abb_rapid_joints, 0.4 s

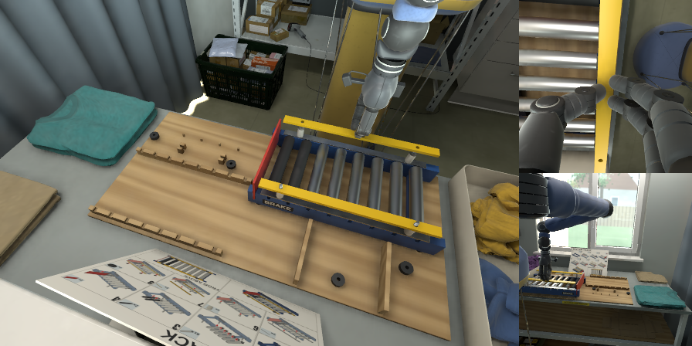R joints 94 29 -114 127 -71 -9 10, 540 -85 149, -1 0 -100, -100 8 1, 2, tips 0 -11 176, 15 14 178, -15 14 178. Torso joints 824. Base. Camera 1105 -225 653, -57 -14 -81, -24 97 0
MoveAbsJ [94.5,29.3,-113.5,127.2,-70.8,-9.1,9.8], vmax, fine, tool0;
g_MoveTo 2.2;
Set_thumb [0.0,-10.6,176.0];
Set_index [15.2,14.0,177.8];
Set_middle [-15.2,14.1,177.6];
Set_torso [824.3];
Set_base [0.0,0.0,0.0];

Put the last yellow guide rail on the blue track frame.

MoveAbsJ [93.5,29.4,-114.0,126.4,-70.4,-10.0,9.0], vmax, fine, tool0;
g_MoveTo 0.0;
Set_thumb [0.0,9.2,165.9];
Set_index [15.2,-1.5,171.3];
Set_middle [-15.2,-1.6,170.9];
